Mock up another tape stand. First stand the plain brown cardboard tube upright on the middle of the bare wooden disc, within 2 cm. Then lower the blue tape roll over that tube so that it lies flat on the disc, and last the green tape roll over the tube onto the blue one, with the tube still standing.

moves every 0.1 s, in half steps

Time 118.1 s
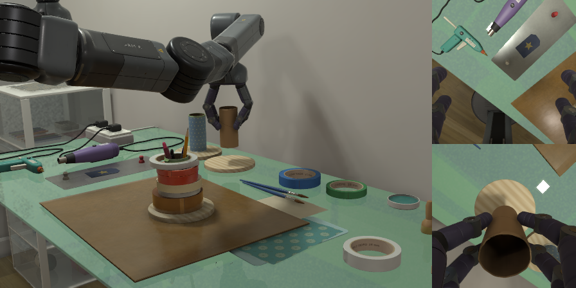C514 R507586639500600499402500517032t522476676i522528676m478526676r478475676e483535536 L392543624500600500598500483151t522588676i522412676m478412676r478588676e294493586

R497532501
R500514500
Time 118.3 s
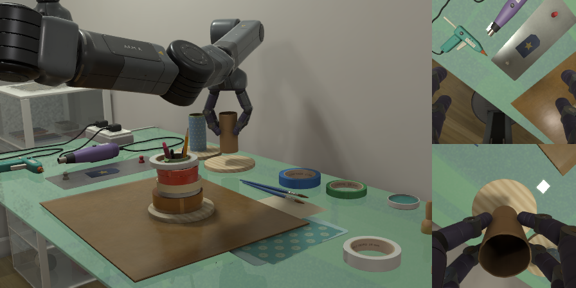C514 R507589639500600500402500517032t522476676i522528676m478526676r478475676e483537536 L392543624500600500598500483151t522588676i522412676m478412676r478588676e294493586

hold
hold
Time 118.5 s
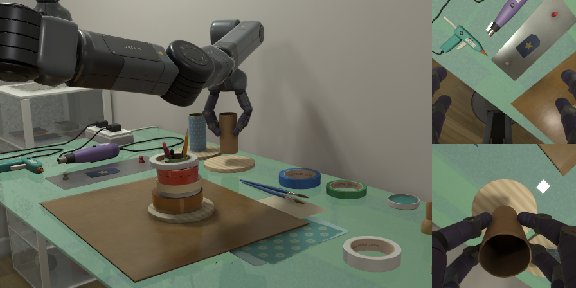C514 R507590639500600500402500517032t522476676i522528676m478526676r478475676e483537536 L392543624500600500598500483151t522588676i522412676m478412676r478588676e294493586

R500510500
R500520500
